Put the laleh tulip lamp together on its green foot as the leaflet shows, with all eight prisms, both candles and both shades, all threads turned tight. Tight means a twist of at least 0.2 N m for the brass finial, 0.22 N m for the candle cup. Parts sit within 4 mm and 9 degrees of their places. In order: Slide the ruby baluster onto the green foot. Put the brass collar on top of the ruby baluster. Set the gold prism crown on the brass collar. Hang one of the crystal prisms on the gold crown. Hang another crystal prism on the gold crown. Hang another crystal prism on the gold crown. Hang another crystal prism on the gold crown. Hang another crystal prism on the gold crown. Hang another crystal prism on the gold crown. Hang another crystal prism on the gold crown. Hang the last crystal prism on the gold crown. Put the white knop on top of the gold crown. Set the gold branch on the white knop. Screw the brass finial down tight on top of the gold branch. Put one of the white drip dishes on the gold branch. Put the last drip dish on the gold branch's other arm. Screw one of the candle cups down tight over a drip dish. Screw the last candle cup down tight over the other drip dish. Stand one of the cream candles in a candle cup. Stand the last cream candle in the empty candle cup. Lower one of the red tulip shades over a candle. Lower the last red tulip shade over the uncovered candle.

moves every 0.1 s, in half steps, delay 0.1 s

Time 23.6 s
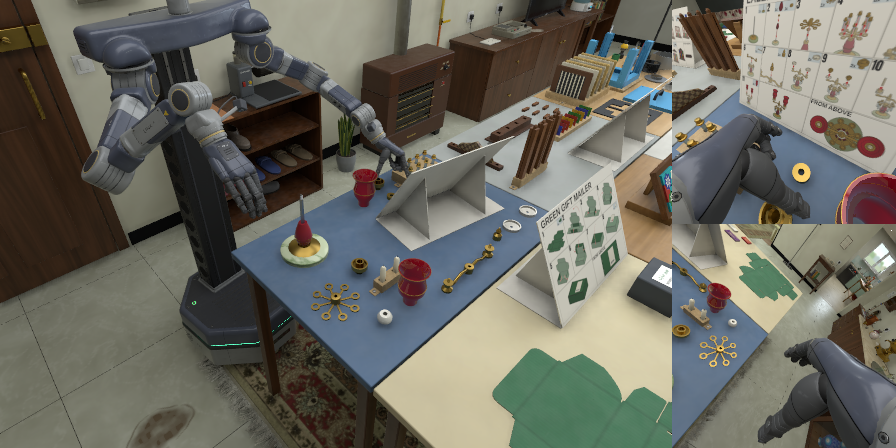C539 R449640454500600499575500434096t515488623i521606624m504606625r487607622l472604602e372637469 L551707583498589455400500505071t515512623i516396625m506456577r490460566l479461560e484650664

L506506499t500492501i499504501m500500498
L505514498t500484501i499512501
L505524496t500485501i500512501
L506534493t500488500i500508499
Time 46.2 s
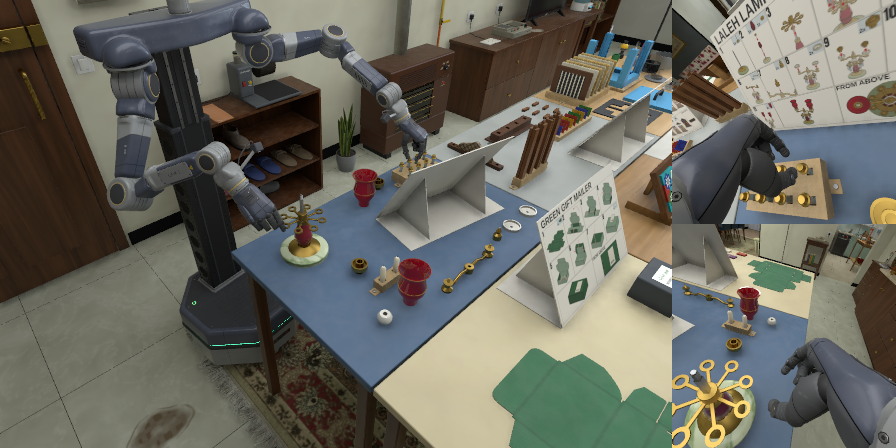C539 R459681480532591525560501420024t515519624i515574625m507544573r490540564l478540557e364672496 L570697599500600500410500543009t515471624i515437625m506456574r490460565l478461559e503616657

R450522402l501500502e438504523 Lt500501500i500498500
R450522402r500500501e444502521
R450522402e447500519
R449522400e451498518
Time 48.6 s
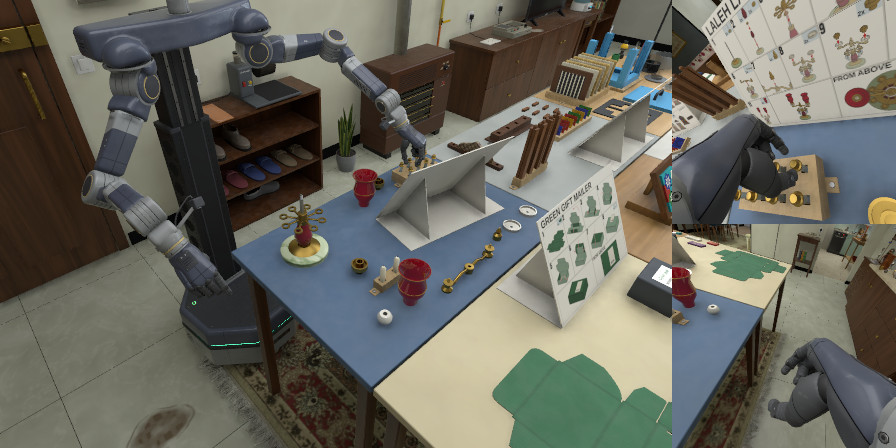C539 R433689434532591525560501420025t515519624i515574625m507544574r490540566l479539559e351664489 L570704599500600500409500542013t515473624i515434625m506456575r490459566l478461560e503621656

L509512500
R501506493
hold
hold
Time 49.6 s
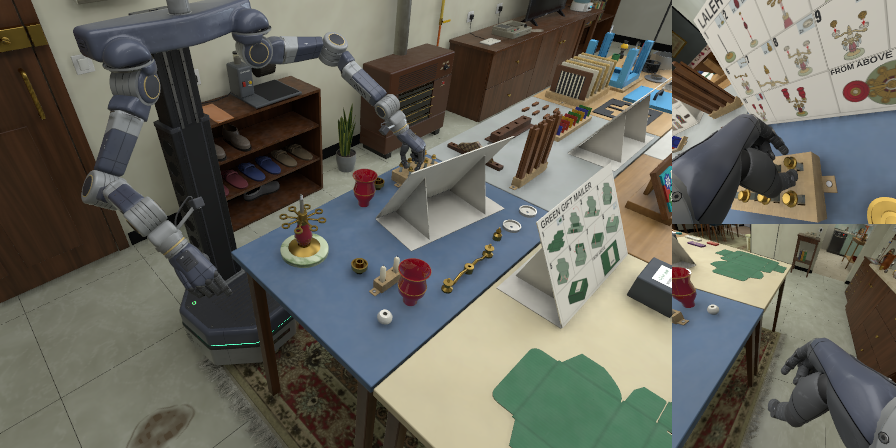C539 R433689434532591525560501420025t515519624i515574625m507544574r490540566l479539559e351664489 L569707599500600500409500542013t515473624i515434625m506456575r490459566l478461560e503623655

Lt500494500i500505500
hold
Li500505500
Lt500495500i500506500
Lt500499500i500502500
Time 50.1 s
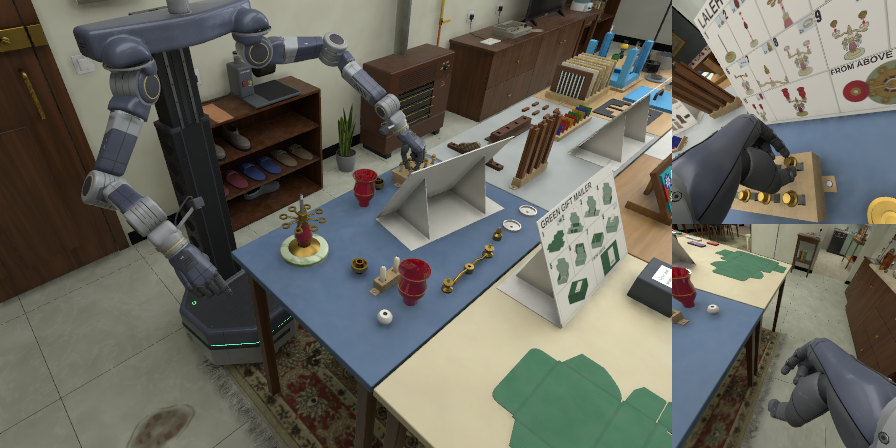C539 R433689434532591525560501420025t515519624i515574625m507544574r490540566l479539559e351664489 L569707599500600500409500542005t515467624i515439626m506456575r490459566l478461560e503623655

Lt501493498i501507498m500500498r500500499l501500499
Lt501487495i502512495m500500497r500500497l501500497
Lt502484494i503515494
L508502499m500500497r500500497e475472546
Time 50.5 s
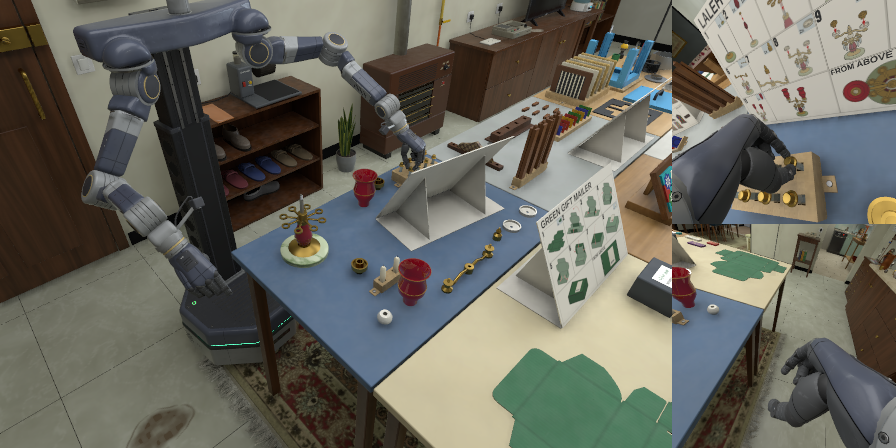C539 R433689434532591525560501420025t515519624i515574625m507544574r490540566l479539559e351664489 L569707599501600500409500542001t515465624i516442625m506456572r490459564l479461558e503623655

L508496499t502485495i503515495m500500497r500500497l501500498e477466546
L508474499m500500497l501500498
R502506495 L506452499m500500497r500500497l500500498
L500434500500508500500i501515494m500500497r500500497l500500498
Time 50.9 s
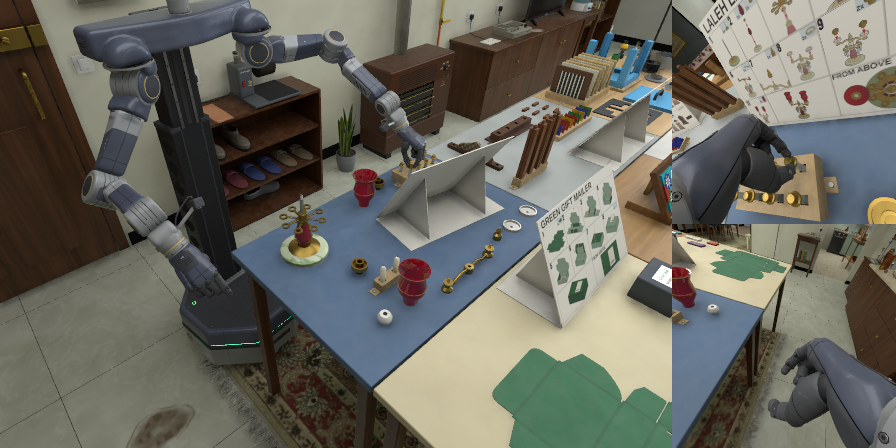C539 R433689434532591525560501420025t515519624i515574625m507544574r490540566l479539559e351664489 L569704599501600500409500542001t515465624i517442625m507456569r490460561l480461556e503620656

Re471516528 L486424498500516500500e455424571
L463422495500522500500m500500497r500499497l500499498e441416579
L439424490500530500500e428424585
L425430485499532503500e421432583
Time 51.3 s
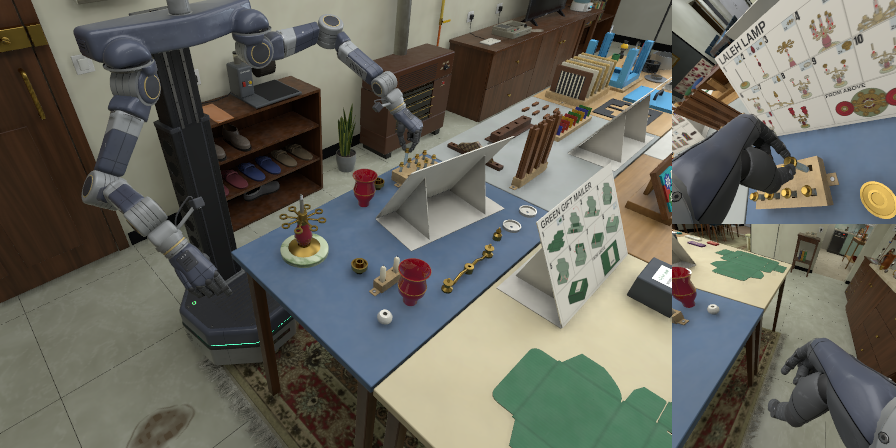C539 R433689434531591525560501420025t515519624i515574625m507544574r490540566l479539559e351664489 L562686599501600501416501554001t515465624i516442625m507456566r491459558l479460553e500610662

L419438479499532503500m500499498r499499499l500499499e419440578
L415452468500534500500e426450564
L416462454500534500500e431458557
L416474444499532503500m500500499r500499499l500499499e443466545
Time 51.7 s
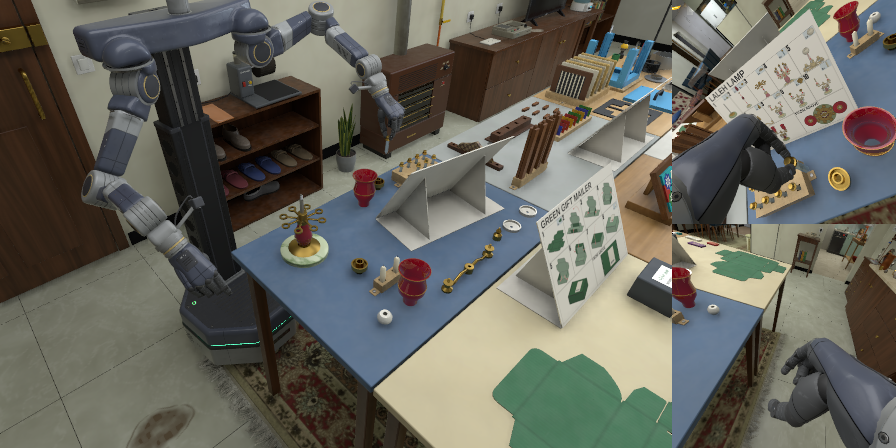C539 R433689434532591525560501420025t515519624i515574625m507544574r490540566l479539559e351664489 L543672594502600500432501573001t515465624i516442625m507455564r490458557l478459552e493600670

L416482435499532503500e455470536
L420488429498532501500e464472527
L423494427498532501500e475478518
L426498423498532501500e485482511
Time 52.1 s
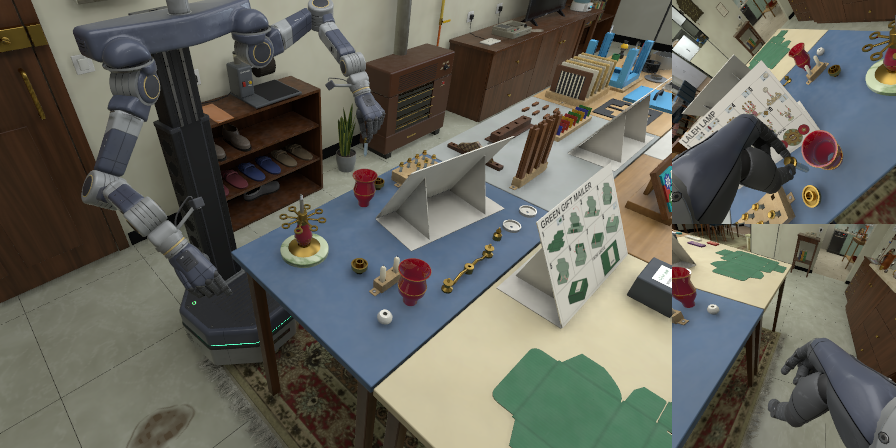C539 R433689434532591525560501420025t515519624i515574625m507544574r490540566l479539559e351664489 L524668579502600500452501588001t515465624i516442625m507455563r490457556l478458551e493597668

L426502423498532501500e494484501
L428502423498532501500e499484494
L430500422498532501500e505484487
L427500421498532501500e511484480
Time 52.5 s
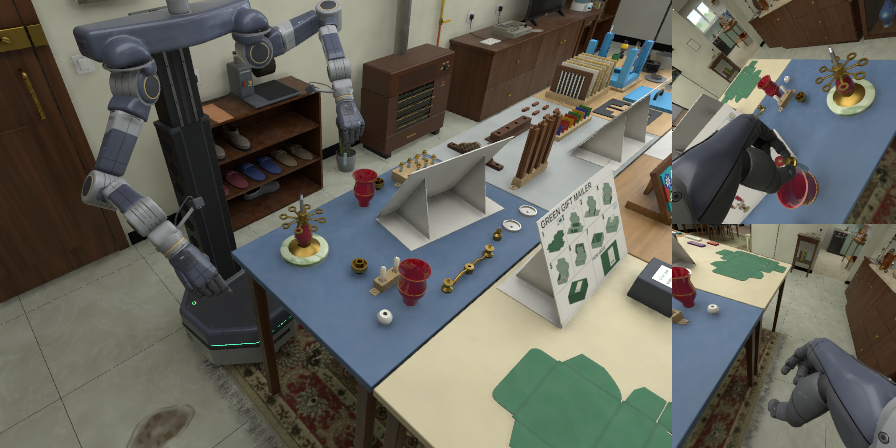C539 R433689434532591525560501420025t515519624i515574625m507544574r490540566l479539559e351664489 L506668563502600499475501597001t515465624i516442625m507455563r490457556l478458551e501597659

L428500423498532501500e514488472
L430500422498532501500e515488460
L432500421498530501500e516488447
L435500418497530499500e515488441
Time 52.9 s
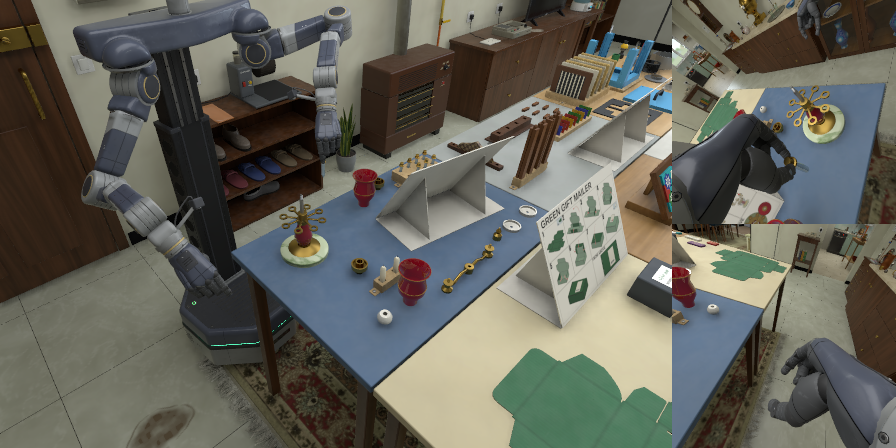C539 R433689434532591525560501420025t515519624i515574625m507544574r490540566l479539559e351664489 L488668545501600498500502600001t515465624i516442625m507455563r490457556l478458551e509599643

L437498414497532499500e513492431
L440498411498532501500e509494426
L447498405498532501500e503494418
L455500400498532501500e497496416
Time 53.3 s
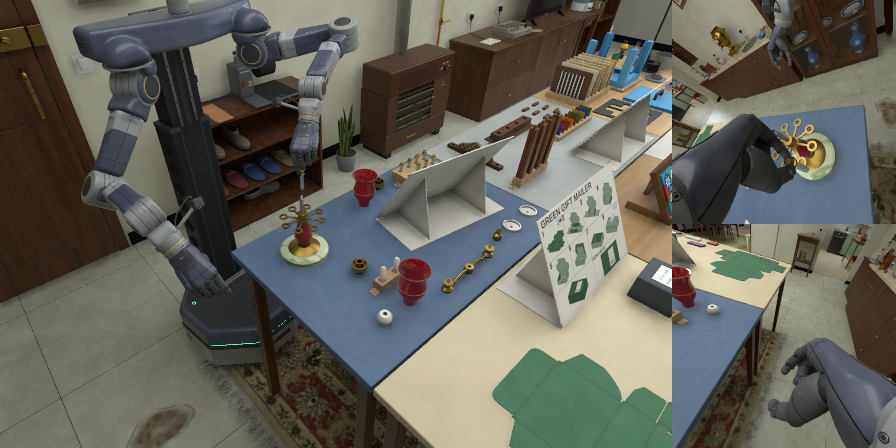C539 R433690434531591525560501420025t515519624i515574625m507544574r490540566l479539559e351664489 L473668527501600497524503597001t515465624i516442625m507455563r490457556l478458551e514602621

L466500395498530501500
L479504393498530501500
L489508397497528499500
L500518426497522499500e485500452
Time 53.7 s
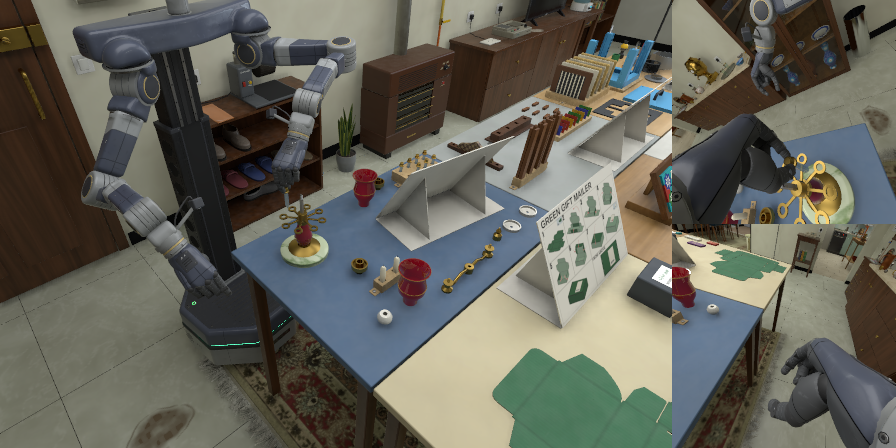C539 R433689434532591525560501420025t515519624i515574625m507544574r490540566l479539559e351664489 L465669505499600497546503589001t515465624i516442625m507455563r490457556l478458551e511611598

L505524456497514499500
L506518480t503484495r500499500
hold
hold
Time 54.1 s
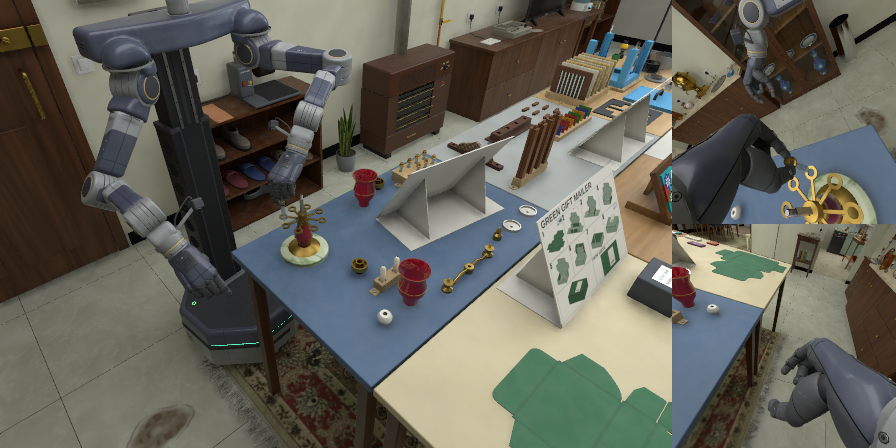C539 R433689434532591525560501420025t515519624i515574625m507544574r490540566l479539559e351664489 L464672497500600496554504584001t515465624i516442625m507455563r490457556l478458551e508617589

hold
L511514491
L513526490
L511532491
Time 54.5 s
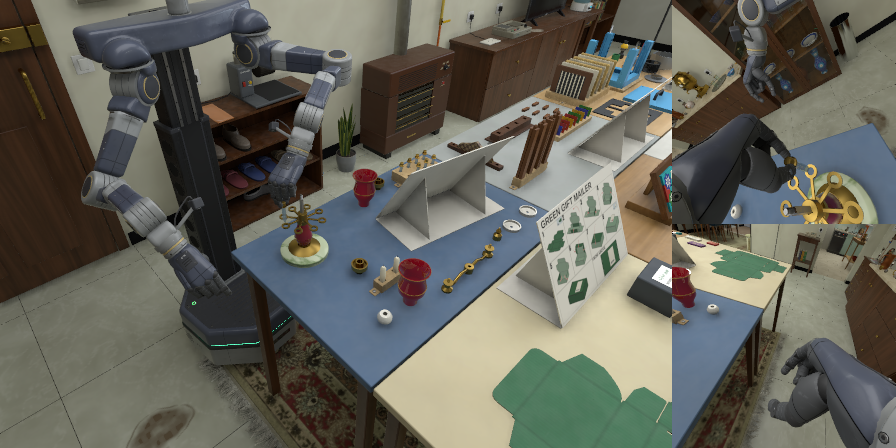C539 R433689434532591525560501420025t515519624i515574625m507544574r490540566l479539559e351664489 L464674497500600496554504584001t515465624i516442625m507455563r490457556l478458551e508618589

L509534491
L509546491
L509556491e506494513
L507552492
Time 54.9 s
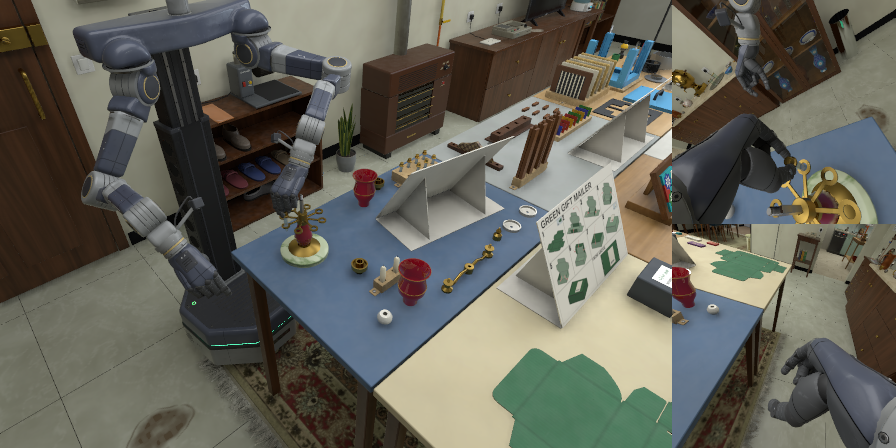C539 R433689434532591525560501420025t515519624i515574625m507544574r490540566l479539559e351664489 L465683497500600496554504584001t515465624i516442625m507455563r490457556l478458551e507624588

L507540492
L507522492
L509508491501500497500
L509502491
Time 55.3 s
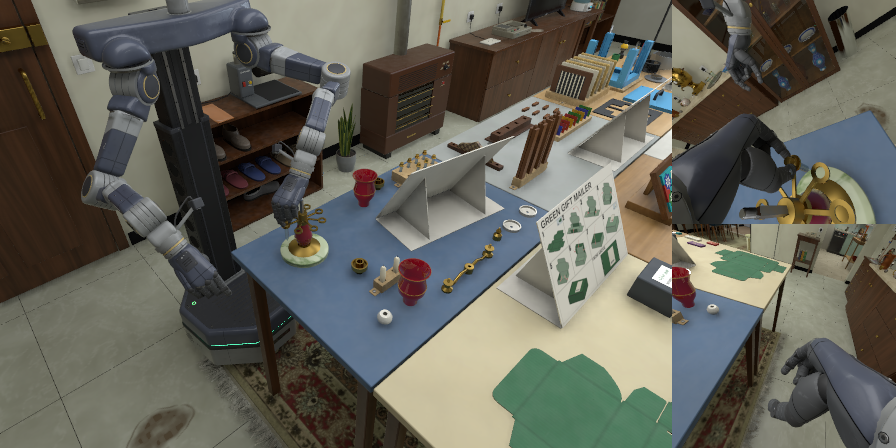C539 R433689434532591525560501420025t515519624i515574625m507544574r490540566l479539559e351664489 L465690497500600496554504584001t515465624i516442625m507455563r490457556l478458551e505628588

hold
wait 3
L510500493
hold
hold
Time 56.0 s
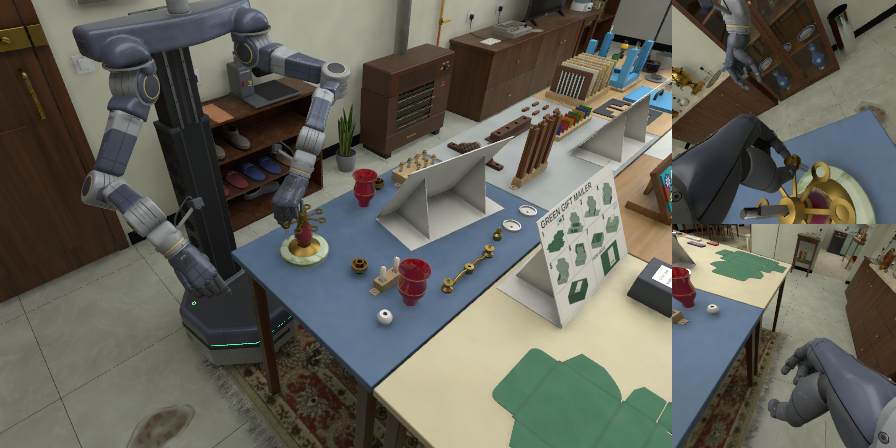C539 R433689434532591525560501420025t515519624i515574625m507544574r490540566l479539559e351664489 L465690497500600496554503584001t515465624i516442625m507455563r490457556l478458551e505628588

L507502492
hold
Lt501492498i501507498
Lt501500500i500501500
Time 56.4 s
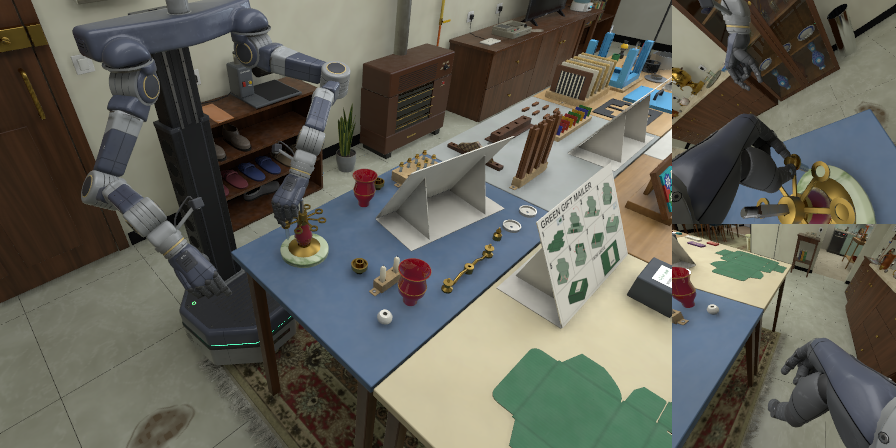C539 R433689434532591525560501420025t515519624i515574625m507544574r490540566l479539559e351664489 L465690497500600496554503584001t515465624i516442625m507455563r490457556l478458551e505627588

Lt500501500i500498500
Lt500502500i500497500
L507494492t500503500i500496500
L507482492t500506500i499494500m500500502r500501502l500501501
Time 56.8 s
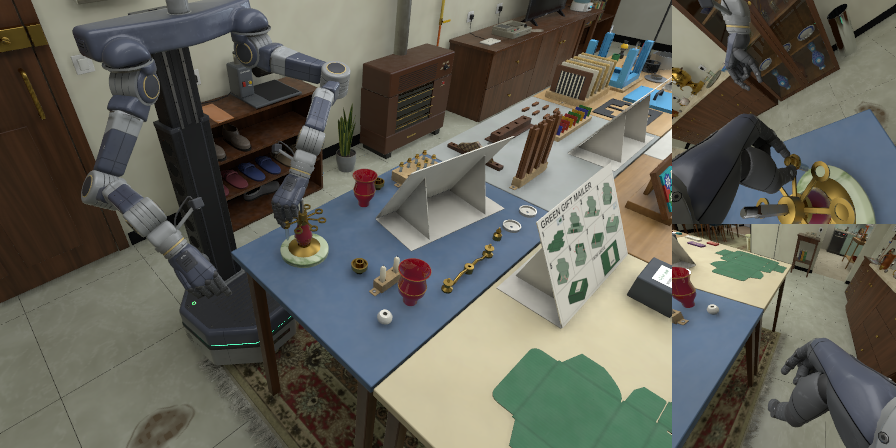C539 R433689434532591525560501420025t515519624i515574625m507544574r490540566l479539559e351664489 L465690497500600496554503584005t516467624i516440625m507455563r490457556l478458551e505627588

L513466499500498500500m500500504r500500504l501502505
L517454508500496500500m500502505r500501505l500501503e525432532
L527452532500492500500m500501508r500503505l501502504e533424560
L541458563501488502500r500503504l501502503e537432593
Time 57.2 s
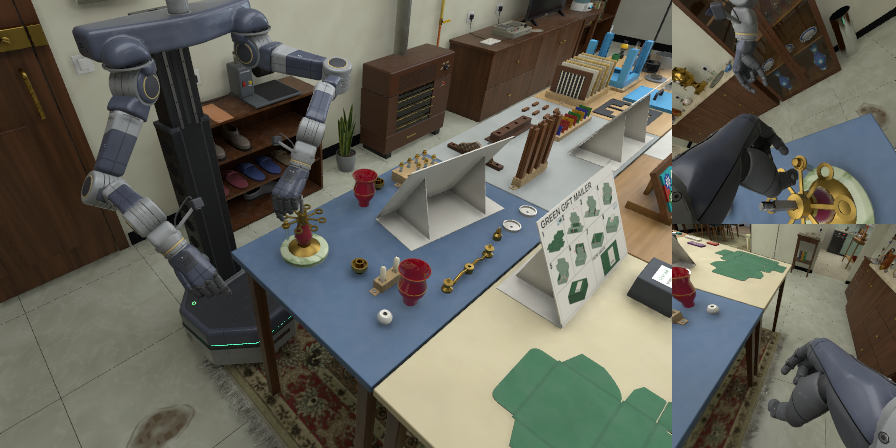C539 R433690434532591525560501420025t515519624i515574625m507544574r490540566l479539559e351664489 L466683498500600496553503585013t515473624i515434625m507456566r490457560l478460554e507623590

L552466582501486502500m499500505r500502503l501502503e534436616
L558476590503484501500r500500502l500500502e526438622
L559482592503484501500m500500502r500500502e513444628
L559486592503486501500l500500501e502452637
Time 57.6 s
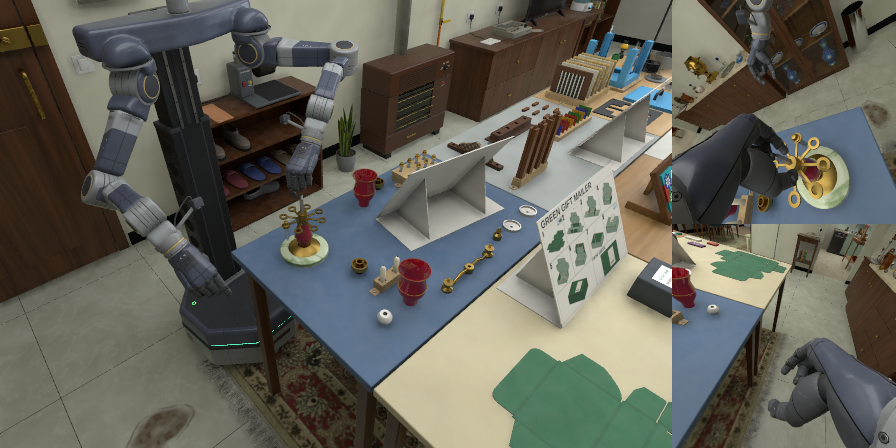C539 R433689434532591525560501420025t515519624i515574625m507544574r490540566l479539559e351664489 L475675516500600496543503590013t515473624i515434626m506457573r490460564l479462558e513615609

L559488592503486501500l500500502e490452640
L559490592503486501500e477458640
L562492590501484502500e464464641
L566496589501484502500
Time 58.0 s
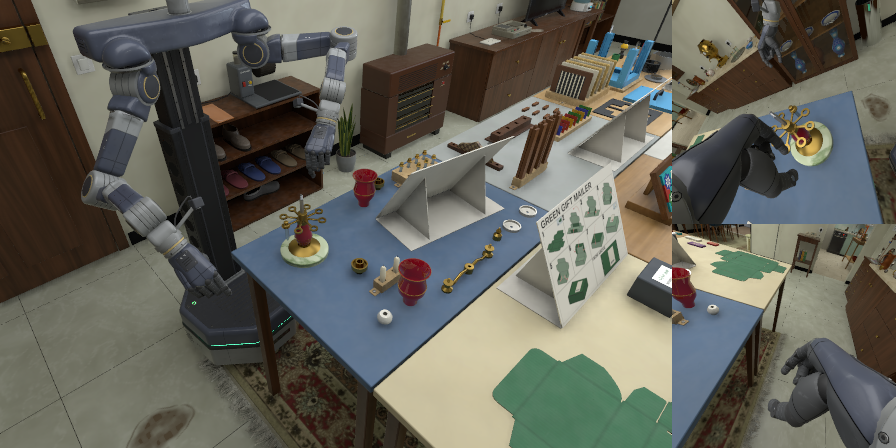C539 R433689434532591525560501420025t515519624i515574625m507544574r490540566l479539559e351664489 L487672538500600497533503595013t515473624i515433626m507457574r490460565l479461560e513612634

L569498585502484499500
Re472518530 L572506584502486499500e435486623
L577510579503486501500e431490616
L583516577503484501500e429500602
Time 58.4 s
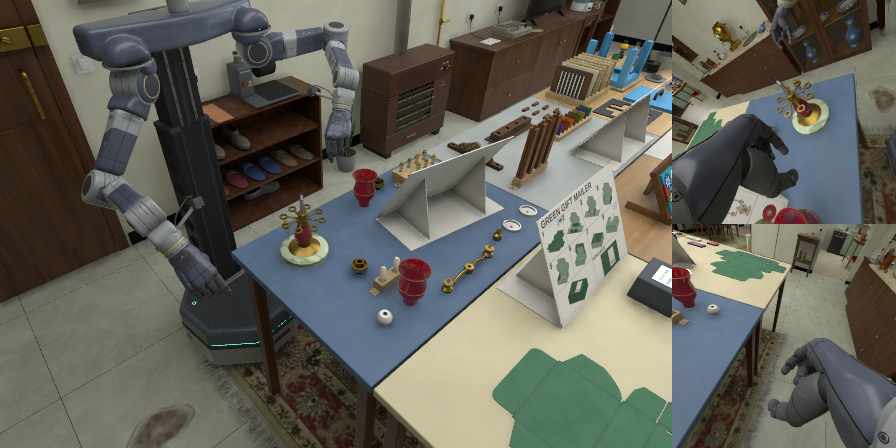C539 R433689434532591525560501420025t515519624i515574625m507544574r490540566l479539559e351664490 L500671558501600497521502598013t515473624i515433626m507457574r490460565l478461560e505612654

L585520572500484500500e428504594
L587526568500484500500e433504580
L588532566503484501500e439508569
L591536562501484502500e447510557
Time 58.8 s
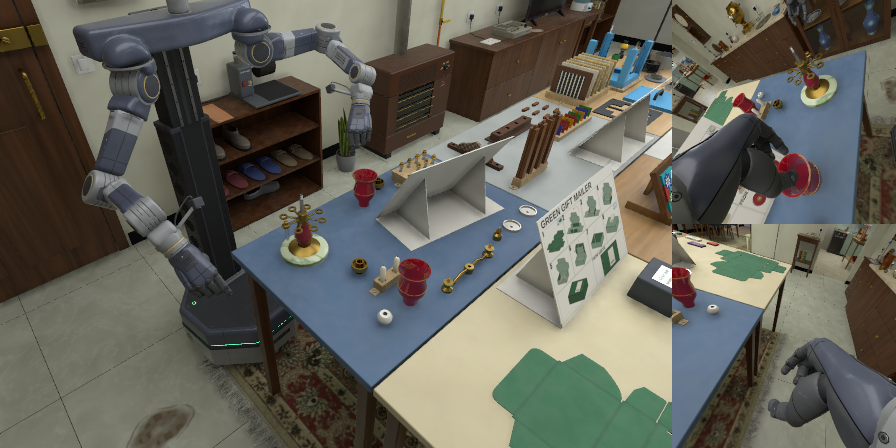C539 R433689434532591525560501420025t515519624i515574625m507544574r490540566l479539559e351664489 L517675575500600498509502600013t515473624i515433626m507457574r490460565l478461560e497616665

L592536559500484500500
L592538559502484499500
L594540559502484499500e462514537
L592542558500486500500e468508532
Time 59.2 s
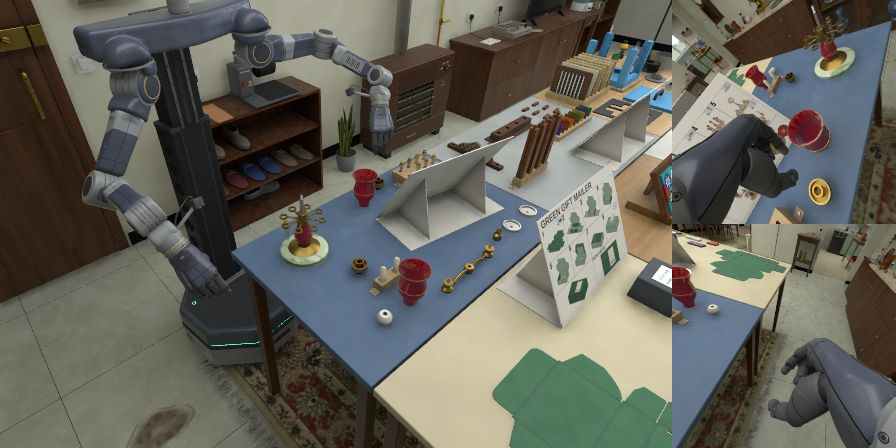C539 R433689434532591525560501420025t515519624i515574625m507544574r490540566l479539559e351664489 L536683589500600499496501600013t515473624i515433626m507457574r490460565l478461560e495622667

L591542556500486500500
L588544555503484501500
L578544546502486499500
L559544535502488499500
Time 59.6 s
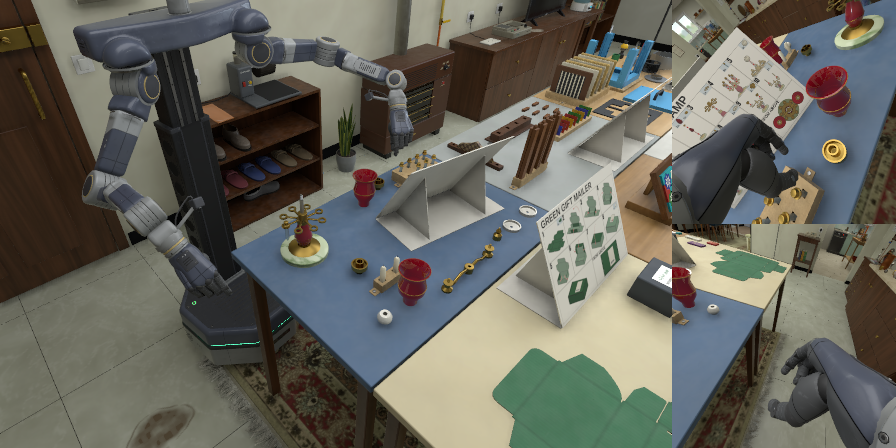C539 R433689434532591525560501420025t515519624i515574625m507544574r490540566l479539559e351664489 L555692602499600499485500599013t515473624i515433626m507457574r490460565l478461560e497628663

L539534520
L521518508
hold
hold
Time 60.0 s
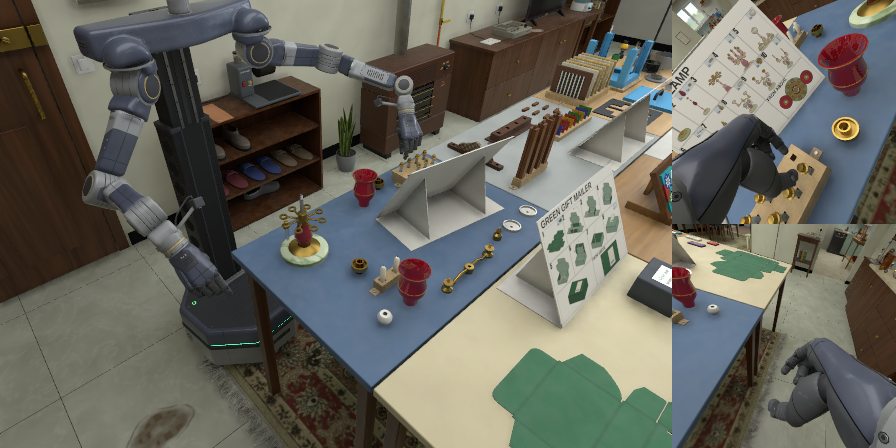C539 R433689434532592525560501420025t515519624i515574625m507544574r490540566l479539559e351664489 L562698607499600500480500598013t515473624i515433626m507457574r490460565l478461560e499632658

L507520501499498498500e463490554
L506540504499496498500e459504551
L506548504e461516544
L510542502e463514540
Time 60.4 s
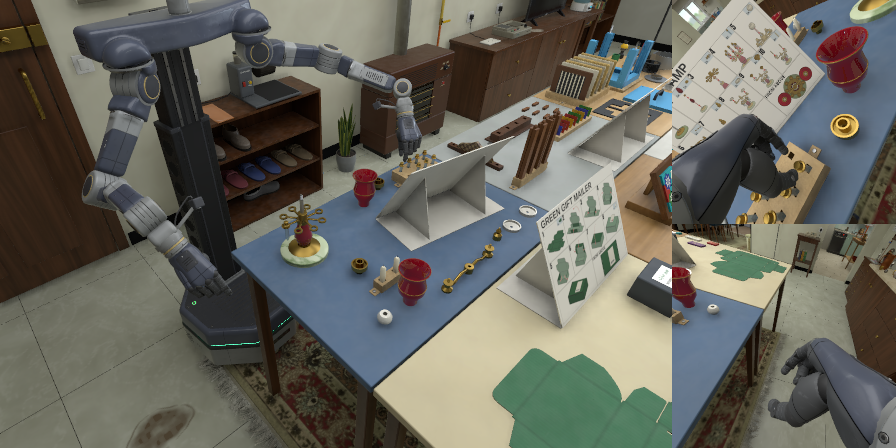C539 R433689434532591525560501420025t515519624i515574625m507544574r490540566l479539559e351664489 L562702608500600500479500598013t515473624i515433626m507457574r490460565l478461560e498633659

L510528498e467502543
hold
hold
L509504500
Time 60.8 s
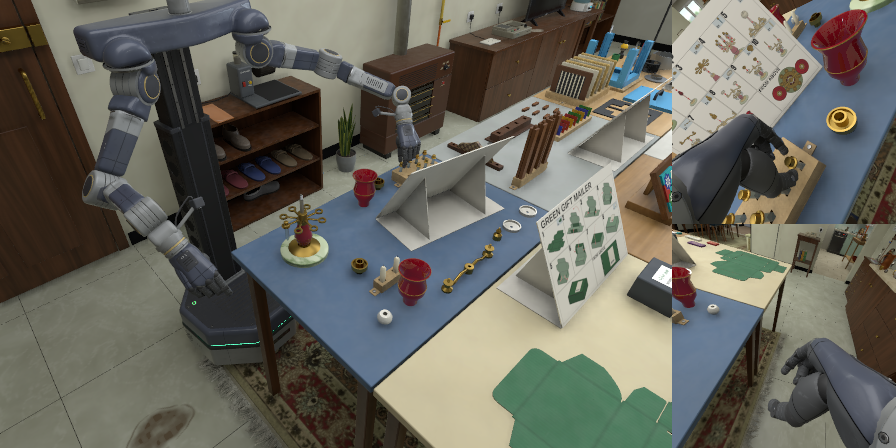C539 R433689434532591525560501420025t515519624i515574625m507544574r490540566l479539559e351664489 L562707608500600500478500598013t515473624i515433626m507457574r490460565l478461560e498636657

hold
Lt499495500i500505500
hold
L508506499t500495500i501506500
Lt500495500i501506500
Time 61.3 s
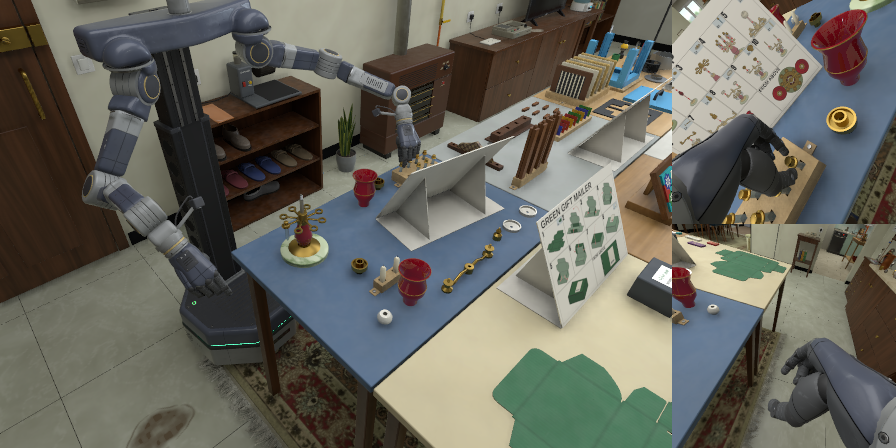C539 R433689434532591525560501420025t515519624i515574625m507544574r490540566l479539559e351664489 L562707608500600500478500598008t515470625i515437626m507457574r490460565l478461560e498636657

Lt500495500
Lt500498499
Lt501493497i501508497m500500499r500499499l500499499
Lt501487495i502514494m500500497r500500497l501500497
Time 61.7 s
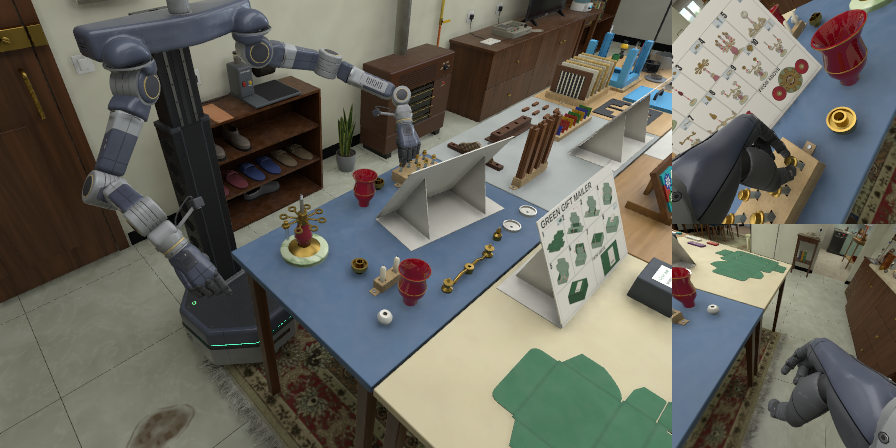C539 R433689434532591525560501420025t515519624i515574625m507544574r490540566l479539559e351664489 L562707608500600500478500598003t515466625i516441626m507456574r490460565l478461560e498636657

Lt502484495i503516494l501499497
L509502500m500500497r500500497
L509496500m500500497r500500497l501500497
L506474499i502515494m500500497l500500498
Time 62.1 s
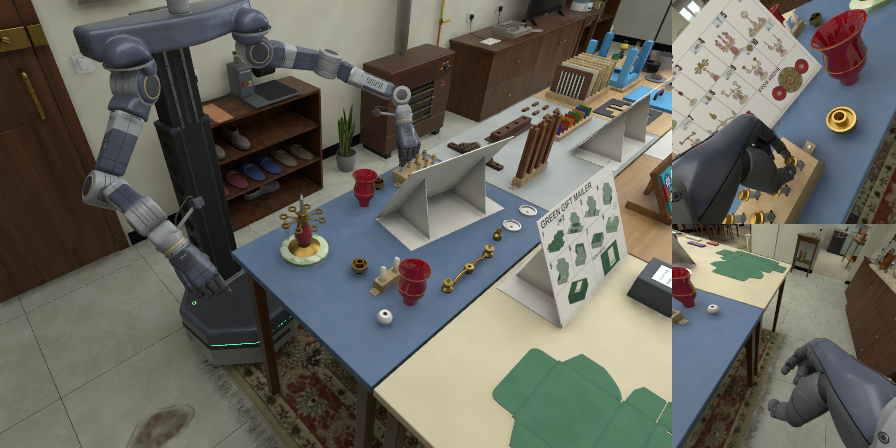C539 R433689434532591525560501420025t515519624i515574625m507544574r490540566l479539559e351664489 L562707608500600500478500598001t515465624i517442625m507456571r490460562l479460557e498636657

L505450498m500500497r500500497l500500498
L501426493m500500497r500500497l500500498e461442574
L494408483
L477412462500500500500m500500497r500499498l500499498
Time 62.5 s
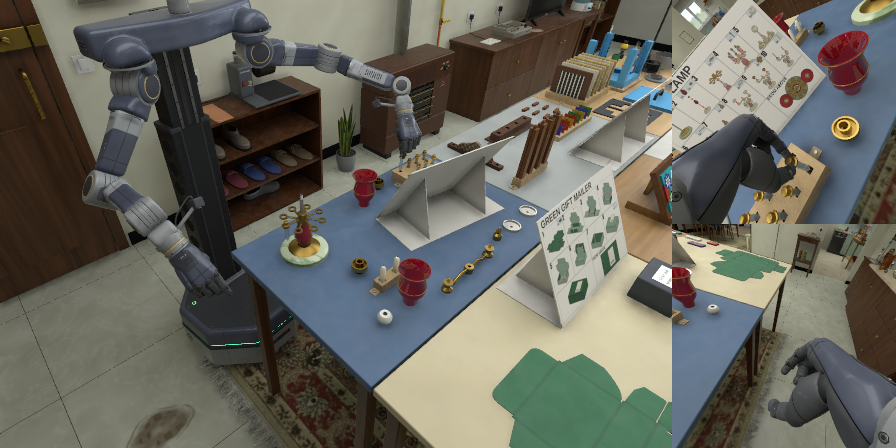C539 R433689434532591525560501420025t515519624i515574625m507544574r490540566l479539559e351664489 L562696607501600500478500598001t515465624i517443625m507456568r490460559l479460554e498630661

L463424442e457440565
L453440429m500500497l500499498e460440557
L447452421m500499498r499499499l500499499e463448549
L443462416498500501500e470448540
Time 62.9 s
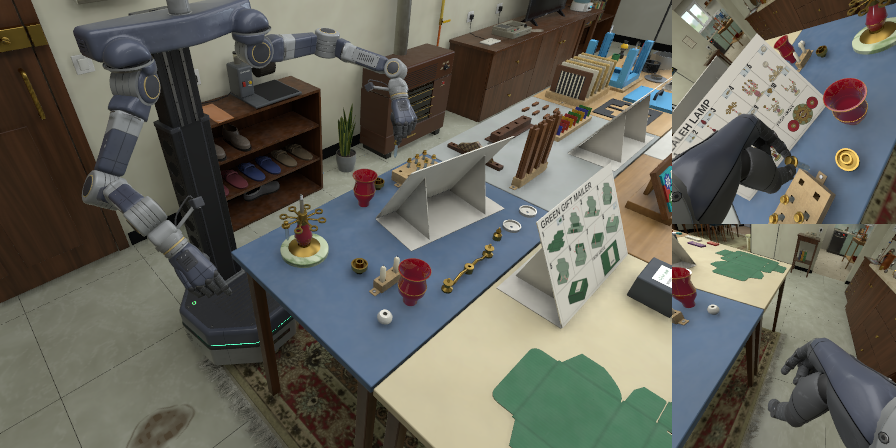C539 R433689434532591525560501420025t515519624i515574625m507544574r490540566l479539559e351664489 L553678596501600500478500598001t515465624i517443625m507456564r491459557l479459552e497619665

L442466414e472450535
L442468414t502485495r500498499l500499499e480446524
L444468413497502499500e485440515
L442472414e487438510
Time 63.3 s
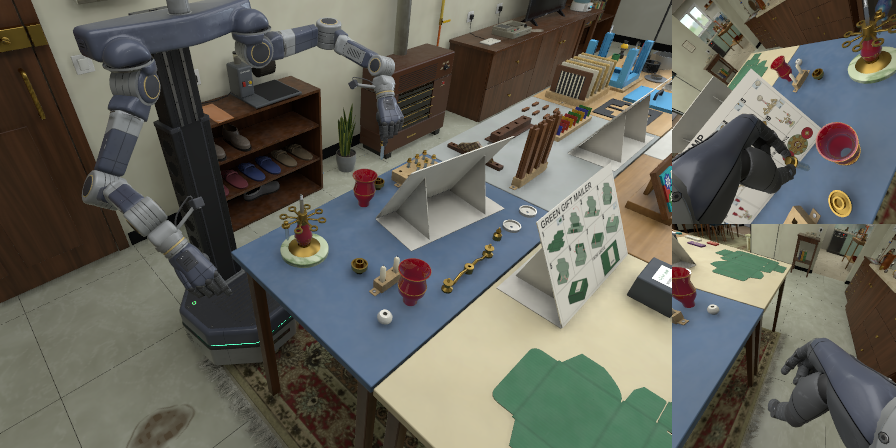C539 R433689434532591525560501420025t515519624i515574625m507544574r490540566l479539559e351664489 L539669577501600500478501598001t515465624i517443625m507455563r490458556l478458551e500610662

L441476412e492438501
L440478411e495436494
L442482410e497434484
L442488410497500499500e499448478
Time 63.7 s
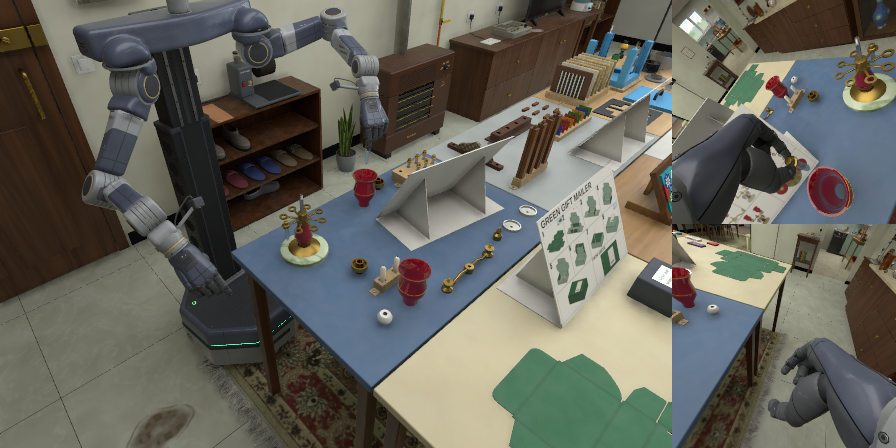C539 R433689434532591525560501420025t515519624i515574625m507544574r490540566l479539559e351664489 L526664561502600499479501598001t515465624i517443625m507455563r490457556l478458551e505600652

L441492408e504466474
L441494408e504462461
L441498408e503454448
L441504408e501458438
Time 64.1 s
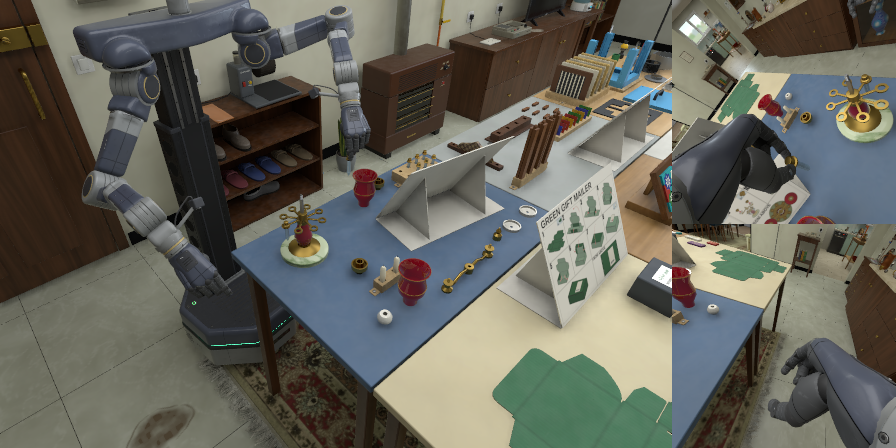C539 R433689434532591525560501420025t515519624i515574625m507544574r490540566l479539559e351664489 L509662539502600499479502598001t515465624i517443625m507455563r490457556l478458551e511597635

L441510408497498499500e499466435
L439512409e495474430
L439514409e492480427
L439516409e486488421
